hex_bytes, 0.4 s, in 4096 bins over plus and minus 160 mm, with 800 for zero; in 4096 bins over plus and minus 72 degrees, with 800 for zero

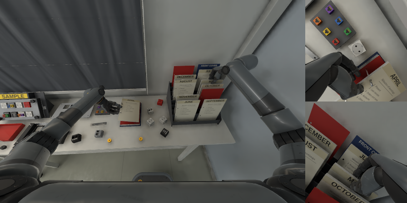R 404 443 548, -1 100 4, -5 -4 100, 4, tips 17 36 124, 24 56 125, 6 57 124, -13 56 121. L -258 646 466, 89 45 4, 45 -89 2, 19, tips 17 -26 124, 25 -62 124, 6 -62 124, -14 -62 121. Base. Head 0 50. Camera 723, 0 77 64, 100 0 0

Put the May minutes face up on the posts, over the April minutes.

7FF7FD7C9810802800FFF82392C7797F076E7B68007C27E18027D57F27FB7138549608027F9D717FF7E98048008008008007F17FE800800800800800800800800
